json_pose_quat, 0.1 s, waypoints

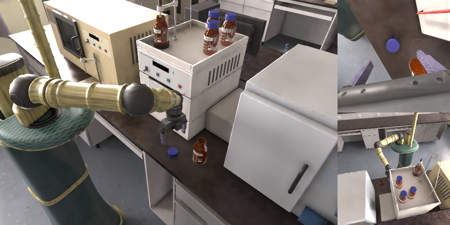R 375 398 133, 0 1 -100, 32 95 1, 110. Camera 820 -251 951, -45 62 -65, 81 58 -1
{"arm": {"position": [0.375, 0.398, 0.133], "rotation": [0.001, 0.162, 0.987, 0.003], "gripper": 0.110}}

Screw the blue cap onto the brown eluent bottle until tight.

{"arm": {"position": [0.375, 0.398, 0.123], "rotation": [0.001, 0.129, 0.992, 0.003], "gripper": 0.080}}
